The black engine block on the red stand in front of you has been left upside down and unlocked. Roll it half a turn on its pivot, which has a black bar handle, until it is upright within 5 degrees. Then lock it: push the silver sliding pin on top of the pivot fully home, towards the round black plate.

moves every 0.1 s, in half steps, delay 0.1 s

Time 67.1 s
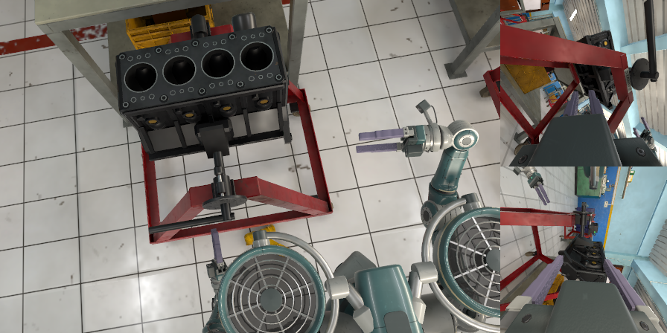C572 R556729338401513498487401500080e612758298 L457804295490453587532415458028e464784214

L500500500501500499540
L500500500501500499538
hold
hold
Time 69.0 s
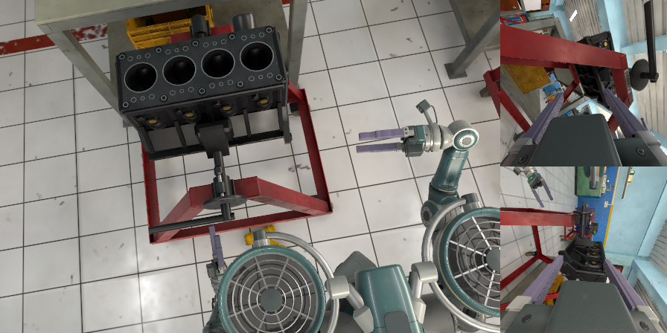C572 R556729338401513498487401500080e612758298 L457804295490452587531415457080e464785214

hold
hold
hold
hold
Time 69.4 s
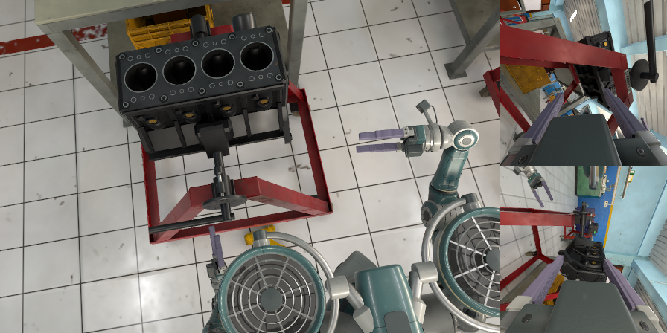C572 R556729338401513498487401500080e612758298 L457804295490452587531415457080e464785214

done
